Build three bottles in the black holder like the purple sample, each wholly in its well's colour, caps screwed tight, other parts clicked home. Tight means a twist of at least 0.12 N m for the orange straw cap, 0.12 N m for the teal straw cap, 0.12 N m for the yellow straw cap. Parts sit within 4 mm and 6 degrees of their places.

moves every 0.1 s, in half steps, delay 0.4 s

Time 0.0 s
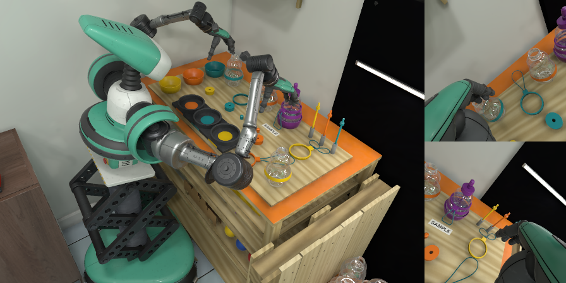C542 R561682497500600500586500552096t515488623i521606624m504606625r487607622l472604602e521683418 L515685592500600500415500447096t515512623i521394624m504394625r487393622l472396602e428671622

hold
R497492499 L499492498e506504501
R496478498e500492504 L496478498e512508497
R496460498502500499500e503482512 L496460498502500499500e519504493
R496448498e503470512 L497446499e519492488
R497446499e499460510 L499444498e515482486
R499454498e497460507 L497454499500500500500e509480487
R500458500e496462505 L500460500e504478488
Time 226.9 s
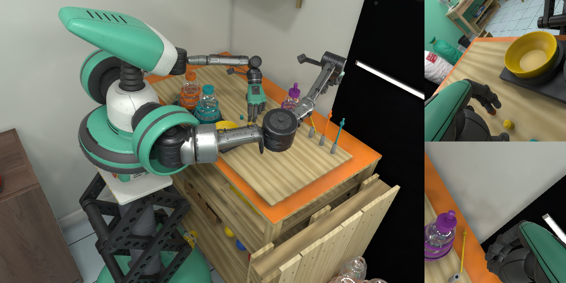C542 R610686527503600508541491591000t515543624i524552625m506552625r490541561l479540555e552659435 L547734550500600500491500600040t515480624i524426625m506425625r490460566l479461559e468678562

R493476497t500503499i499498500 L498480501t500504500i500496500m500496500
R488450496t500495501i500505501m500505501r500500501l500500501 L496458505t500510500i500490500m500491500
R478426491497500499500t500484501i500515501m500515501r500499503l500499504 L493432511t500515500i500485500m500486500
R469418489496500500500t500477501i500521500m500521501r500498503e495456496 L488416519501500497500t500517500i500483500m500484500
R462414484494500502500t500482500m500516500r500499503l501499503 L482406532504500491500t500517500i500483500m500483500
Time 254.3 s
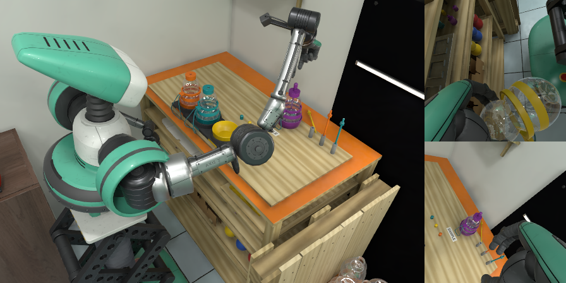C542 R569638483500600501542499591039t515520625i524574626m506574625r490540566l478539559e532654415 L440801531462592509416461538057t514490625i524417625m505418625r490457556l478458551e369702537

R497496499
hold
hold
hold
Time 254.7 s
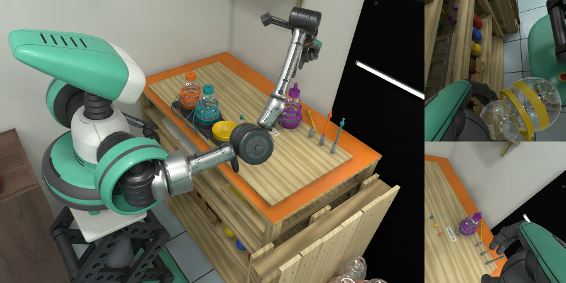C542 R569638483500600501542499591039t515520625i524574626m506574625r490540566l478539559e531654415 L440800531461592510416460538057t514490625i524417625m505418625r490457556l478458551e369702536

hold
hold
hold
hold
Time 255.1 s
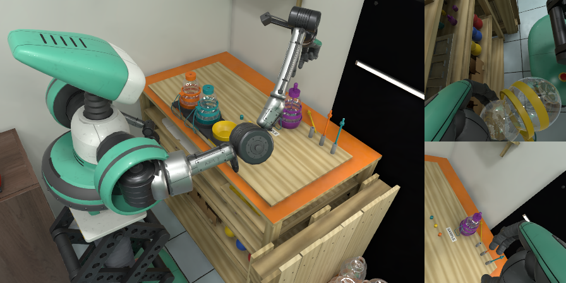C542 R569638483501600501542499591039t515520625i524574626m506574625r490540566l478539559e531653415 L440800531461592510416460538057t514490625i524417625m505418625r490457556l478458551e369702536

L497480507499506498500
L494458513499512498500
L493434523500520496500
L491416527498524494500
L488404534498528494500
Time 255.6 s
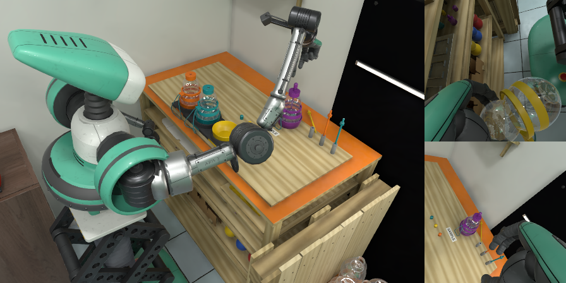C542 R569638483501600501542499591039t515520625i524574626m506574625r490540566l478539559e531653415 L440800531461592510416460538057t514490625i524417625m505418625r490457556l478458551e369702536

L486400535498530494500
L486398535498532494500
L486398535498532494500
L486398535498532494500
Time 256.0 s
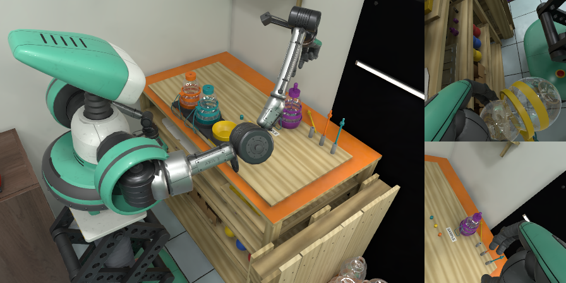C542 R569638483501600501542499591039t515520625i524574626m506574625r490540566l478539559e531653415 L439788535465593514421463548057t514490625i524417625m505418625r490457556l478458551e366692540

L486398535498532494500
L487398536498530494500
L491400539500528493500
L499404543504524488500
